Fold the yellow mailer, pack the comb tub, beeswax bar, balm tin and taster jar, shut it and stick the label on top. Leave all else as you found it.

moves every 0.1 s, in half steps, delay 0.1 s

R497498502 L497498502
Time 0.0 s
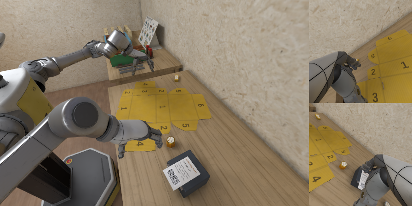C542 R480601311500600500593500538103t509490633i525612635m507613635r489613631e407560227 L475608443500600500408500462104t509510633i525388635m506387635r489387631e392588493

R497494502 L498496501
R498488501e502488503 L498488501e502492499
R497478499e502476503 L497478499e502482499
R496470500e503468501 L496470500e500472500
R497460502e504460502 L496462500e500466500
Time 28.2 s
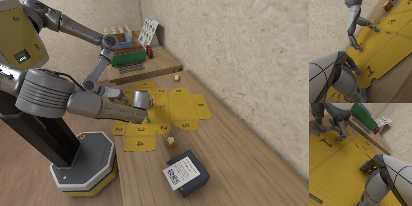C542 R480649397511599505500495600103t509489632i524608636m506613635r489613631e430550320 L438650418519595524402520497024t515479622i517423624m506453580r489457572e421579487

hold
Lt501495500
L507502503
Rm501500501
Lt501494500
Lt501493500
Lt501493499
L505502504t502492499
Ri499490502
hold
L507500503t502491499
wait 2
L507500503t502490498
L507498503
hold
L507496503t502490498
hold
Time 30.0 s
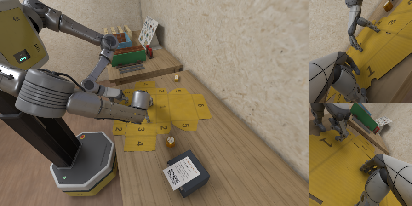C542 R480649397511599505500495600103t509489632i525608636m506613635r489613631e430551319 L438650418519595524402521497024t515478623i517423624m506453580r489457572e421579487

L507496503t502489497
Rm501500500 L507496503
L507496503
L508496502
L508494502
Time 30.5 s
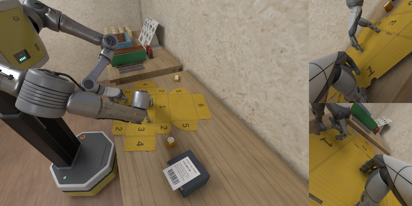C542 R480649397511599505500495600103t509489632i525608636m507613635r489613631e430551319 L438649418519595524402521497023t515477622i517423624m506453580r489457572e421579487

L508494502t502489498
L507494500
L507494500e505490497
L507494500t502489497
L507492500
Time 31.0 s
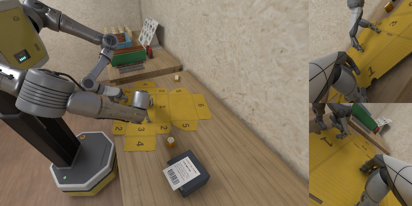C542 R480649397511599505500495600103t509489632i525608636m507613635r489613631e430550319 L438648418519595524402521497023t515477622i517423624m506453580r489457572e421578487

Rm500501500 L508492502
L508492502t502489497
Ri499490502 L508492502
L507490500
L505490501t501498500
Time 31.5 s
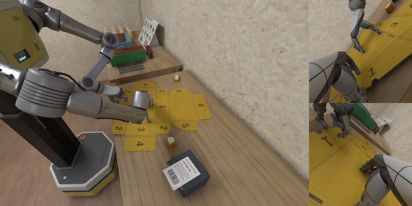C542 R480649397511599505500495600103t509489632i524608636m506613635r489613631e430550320 L439646418520595524402521497014t517469620i517423624m506453580r489457572e422577488

L505484501t499507502
Rm501500500 L510478501t499509502
L513476502
L514476501e512480500
L517476501
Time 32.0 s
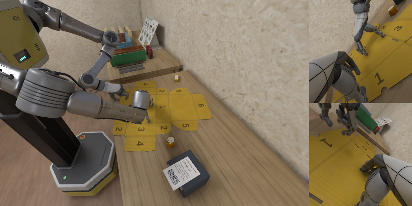C542 R480649397511599505500495600103t509489632i524608636m507613635r489613631e430550320 L441641418520595524402521497021t516475622i517423624m506453580r489457572e423574489

L517480501
Ri500490502m500499500 L510488501
hold
hold
hold
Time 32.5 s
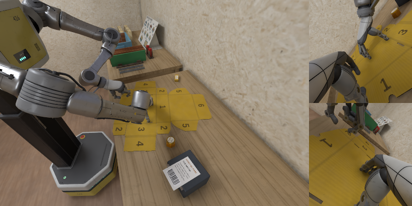C542 R480649397511599505500495600103t509489632i524608636m507613635r489613631e430550319 L444637418520595524402521497021t515476622i517423624m506453580r489457572e425571489

Rm500499501 L503502501
hold
hold
hold
hold
hold
hold
Rm499499500
hold
hold
hold
Rm500499501
Ri501490502
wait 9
Ri500490502
hold
hold
L466522502
L438544502e478544487
Rm499500500 L450556502e480540486
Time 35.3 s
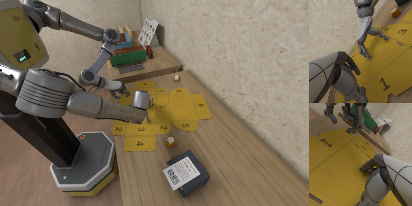C542 R481649397511599505501495600103t509489632i525608636m507613635r489613631e430550319 L441639418519595524402521497021t515476622i517423624m506453580r489457572e424573489

L480556502e484530489
L498542501e490518495
L505524501
L507512500
L505508501
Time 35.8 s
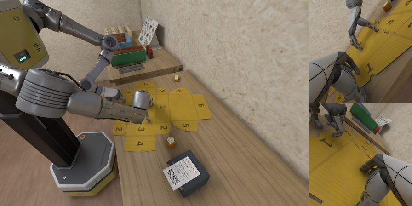C542 R480649397511599505501495600103t509489632i524608636m506613635r489613631e430550319 L435650418520595525402521497022t515476622i517423624m506453580r489457572e420580487

L505504501
L505502501
Lt500500501
hold
hold
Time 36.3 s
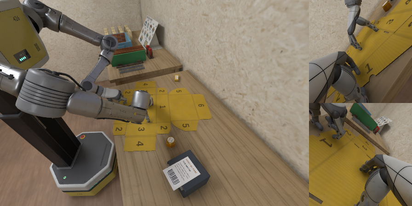C542 R480649397511599505501495600103t509489632i524608636m506613635r489613631e430550319 L436651418519595524402521497022t515476622i517423624m506453580r489457572e420580487

Ri501490502 Lt500500501
hold
hold
hold
hold
Lt500501501
hold
hold
hold
Rm500499501
hold
hold
hold
hold
hold
hold
Rm500499500 Lt500501502
hold
hold
Lt500501501
hold
hold
hold
Lt500501500
Ri500490502
hold
hold
Lt500501501
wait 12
Rm501498501
hold
hold
hold
hold
L508504502
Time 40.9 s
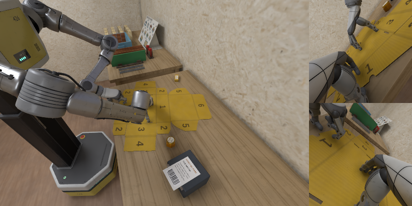C542 R481649397511599505501495600103t509489632i525608636m507613635r489613631e430550319 L436651418519595524402521497022t515476622i517423624m506453580r489457572e420580487

L515504502
L518504503
L515504502
hold
hold
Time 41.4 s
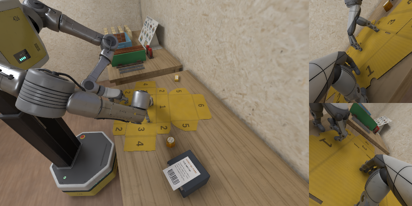C542 R481649397511599505501495600103t509489632i525608636m507613635r489613631e430550319 L438651418519595524402521497023t515477622i517423624m506453580r489457572e421579487

L504504502t500499500
hold
Lt500498500
hold
hold
Lt501497501
Rm500498500
Ri499490502 Lt501496501
hold
Rm500499500
Ri500490502 Lt501496500
hold
hold
Lt501495500
Rm501499501
hold
hold
Lt501495499
hold
hold
Lt501494500
hold
hold
Ri500490502
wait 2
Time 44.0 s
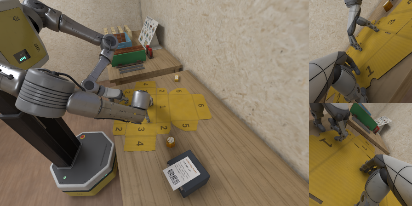C542 R480649397511599505501495600103t509489632i525608636m507613635r489613631e430551319 L438651418519595524402520497022t515477622i517423624m506453580r489457572e421579487

hold
Lt501494499
Rm501500500
Lt501493499
hold
hold
hold
Rm500500501
hold
hold
Lt501493500
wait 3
Rm500501500 L508504502
L511504503t501493499
hold
hold
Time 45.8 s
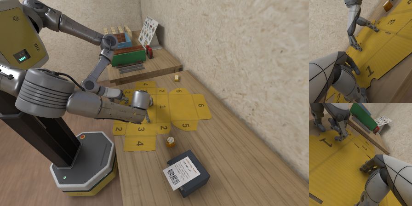C542 R480649397511599505501495600103t509489632i524608636m506613635r489613631e430551319 L439651418519595524402520497023t515478622i517423624m506453580r489457572e421579487

Lt502491499
hold
hold
Lt502490499
hold
hold
Lt502489499
hold
Ri501490502
hold
Lt502488499
hold
Lt502488498
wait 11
Lt502488499
hold
hold
hold
hold
hold
hold
hold
hold
hold
L509502504
hold
L509500504t502489498
hold
L508498502
L508494502
L508490502
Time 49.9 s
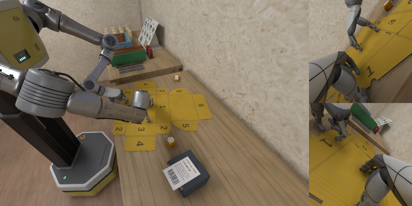C542 R481649397511599505501495600103t509489632i525608636m507613635r489613631e430550320 L439650418519595524402520497023t515477623i517423624m506453580r489457572e421579487

L508486502e508488498
L508484502t502489497e509486499
L510482501e507488500
L511480503e507488503
L513476502e508484502
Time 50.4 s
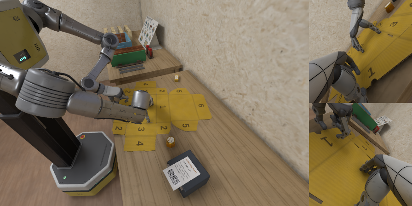C542 R481649397511599505501495600103t509489632i525608636m507613635r489613631e430550319 L439647418519595524402520497023t515477623i517423624m506453580r489457572e422577487

L516472500t502489497
L514474501t499504501
L513474502t499508502
L515476502t499508502
Rm499501500 L517480501
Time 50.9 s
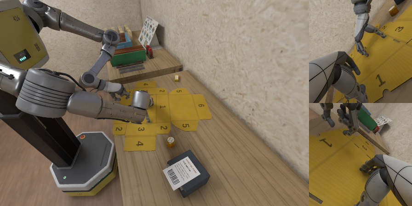C542 R481649397511599505501495600103t509489632i525608636m507613635r489613631e430550319 L442640418519595524402521497018t516472622i517423624m506453580r489457572e424573489

L512490500
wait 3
Rm500499500
hold
Rm501499500
hold
L501500502
hold
hold
Rm500499501
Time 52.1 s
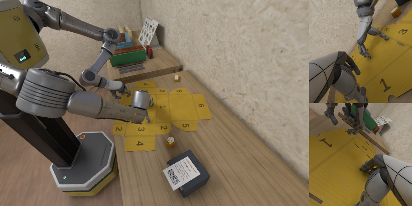C542 R481649397511599505501495600103t509489632i525608636m506613635r489613631e430550319 L444637418520595524402521497021t515476622i517423624m506453580r489457572e425571489

hold
hold
Ri500490502
hold
hold
hold
hold
Rm501499500
hold
hold
hold
hold
hold
hold
hold
hold
hold
hold
Rm500499501
hold
hold
hold
hold
hold
hold
hold
hold
Ri501490502
hold
hold
hold
hold
hold
hold
hold
Rm500498500
hold
hold
hold
hold
hold
hold
hold
hold
Rm500499501
Ri500490502
hold
hold
hold
hold
hold
hold
hold
hold
hold
hold
hold
hold
hold
Rm500499500
hold
hold
Ri501490502
hold
hold
hold
hold
hold
hold
hold
hold
Rm500499501
hold
hold
hold
hold
hold
Rm500500501
hold
hold
hold
hold
hold
hold
hold
hold
hold
Rm499500500
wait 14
Rm500500501
hold
hold
hold
hold
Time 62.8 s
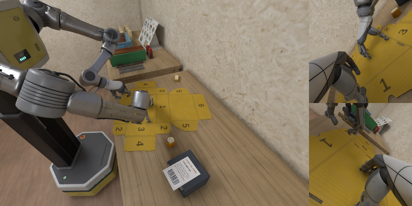C542 R481649397511599505501495600103t509489632i525608636m507613635r489613631e430550319 L444637418520595524402521497021t515476622i517423624m506453580r489457572e425571489

hold
hold
hold
hold
Rm499500500
Rm499500500
Rm499500500
Rm500500501
Rm501500500
Rm501500500
Rm500499500
Ri500490502m500499500
hold
hold
hold
hold
hold
hold
hold
Rm500500501
hold
hold
hold
hold
hold
hold
hold
hold
hold
hold
hold
Rm501500500
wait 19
Rm500500501
L482510501500498496500
R495534499 L448528503500498488500e484538484
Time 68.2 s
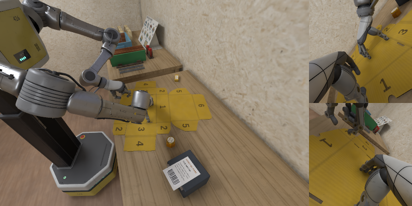C542 R481649397511599505501495600103t509489632i525608636m506613635r489613631e430550319 L444637418520595524402521497021t515476622i517423624m506453580r489457572e425571489

L440546505502498487500e477546481
L465556504e478538487
L492550502e486524492
Ri501490502 L505532501
L507516500
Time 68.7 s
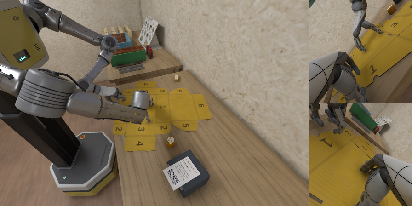C542 R481649397511599505501495600103t509489632i524608636m506613635r489613631e430550319 L435649419526593525404528496021t515476622i517423624m506453580r489457572e420581485

L505510501
L505506501
L505504501
L510504501
L515504502
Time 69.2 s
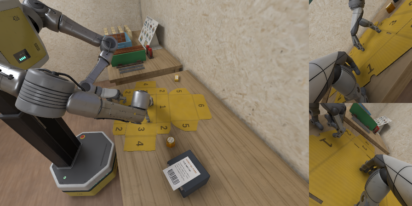C542 R481649397511599505501495600103t509489632i525608636m506613635r489613631e430551319 L436650419525593525404527496022t515476622i517423624m506453580r489457572e420581485

L518504503
Rm501500500 L515504502
L513504502
hold
L507504503
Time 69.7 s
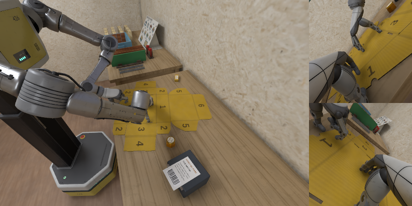C542 R481649397511599505501495600103t509489632i525608636m507613635r489613631e430551320 L439650419525593525404527496024t515478622i517423624m506453580r489457572e420580486

hold
hold
Lt501497500
Lt501496500
Rm500499500
hold
Lt501495500
hold
Lt501494500
L507502503
hold
L507500503t501494500
Lt501493500
L507502503
Lt501492500
hold
Rm500500501
Lt502492499
hold
hold
Lt502491498
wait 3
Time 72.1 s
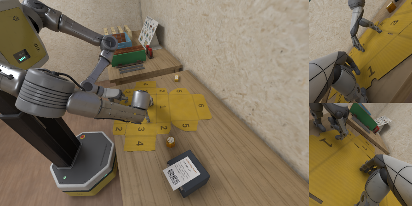C542 R481649397511599505501495600103t509489632i524608636m506613635r489613631e430551320 L439650419525593525404527496023t515477622i517423624m506453580r489457572e420580486

hold
hold
Lt502490498
hold
hold
hold
hold
Lt502490498
hold
Rm501500500
Lt502489498
hold
hold
hold
hold
hold
hold
hold
Lt502488498
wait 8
Rm500500501
Rm500500501
Rm500499500
Rm501500500 L508500502
Rm501500500 L508498502
Rm501500500
Rm500500501 L510496501
Rm500500501 L510494501
Rm500499500 L508494502
Rm500499500
Rm500499500
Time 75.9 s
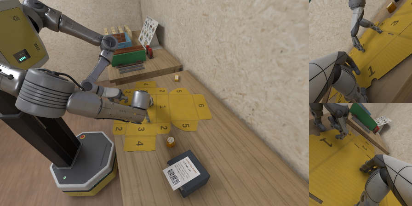C542 R481649397511599505501495600103t509489632i525608636m507613635r489613631e430551320 L438649419525593525404527496022t515477623i517423624m506453580r489457572e420580486

Rm500499500
Rm500500501 Lt502489497
Rm500500501
hold
hold
Rm500499500 L510498501499500498500
Rm500499500
Rm501500500
Rm501500500
hold
hold
Rm500499500
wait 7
Rm500500501
hold
hold
hold
Ri502490502
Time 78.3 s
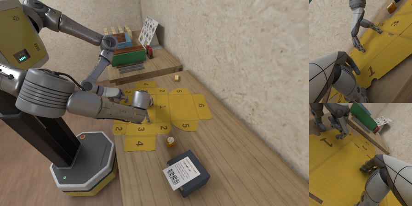C542 R481649397511599505501495600103t509489632i524608636m507613635r489613631e430551320 L439649419525593525404527496023t515477622i517423624m506453580r489457572e420580486

Rm499500500
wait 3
L508494502
L508490502t502488497e509488499
L510488501
L510484501
Rm500499501 L510480501
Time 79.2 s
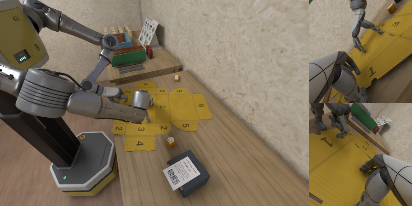C542 R481649397511599505501495600103t509489632i524608636m506613635r489613631e430550320 L439648419526593525404527496023t515477622i517423624m506453580r489457572e421579486

L513478502
L514476501
L514476501t500499500
L513474502t499508502
L513476502t498509502
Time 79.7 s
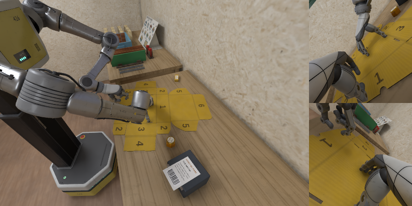C542 R481649397511599505501495600103t509489632i525608636m507613635r489613631e430550319 L441642419526593525404528496012t517467620i517423624m506453580r489457572e423576487

L514478501e510480501
Rm500499500 L516480500
L512488500
hold
R495534499i501490502 Lt500501500
